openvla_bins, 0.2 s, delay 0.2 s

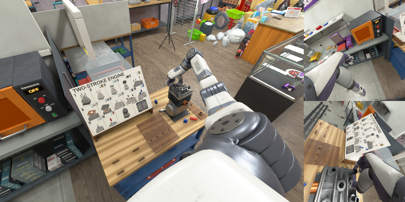R 135 -94 873, 0 68 73, -99 9 -8, 5, tips 17 30 106, 19 58 108, 7 43 74, -10 40 66, -21 39 59. L -575 320 113, 12 58 80, 70 52 -49, 96, tips 15 12 123, 21 -106 124, 4 -106 125, -13 -107 122, -28 -104 102. Base. Head -44 47. Camera 815, 0 -68 -73

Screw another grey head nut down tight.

129 128 128 127 184 186 2 130 139 118 131 119 118 128 128 127 128 128 127 128 128 127 128 128 128 128 128 128 255 128 128 128 128 128 128 128 128 128 128 128 128 128 128 128 128 128 128 128 128
